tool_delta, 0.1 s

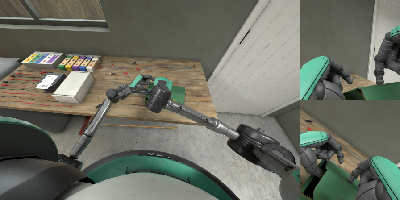R 41 390 316, 6 96 27, 20 -27 94, 22, tips 15 22 125, 15 74 125, 7 43 71, -10 41 64, -21 39 57. L 16 415 385, 89 44 8, -22 59 -77, 22, tips 14 -19 125, 15 -69 125, 6 -44 71, -10 -41 64, -22 -40 57. Base. Head 8 53. Camera 528, -1 82 57, 100 1 0

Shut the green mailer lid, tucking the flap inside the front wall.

R500500500500500500499t500500500i500499500m500500501r500500500l500500501 L500500498500500500497t502496499i500501500m500500502r500500502l501500502 B500500500
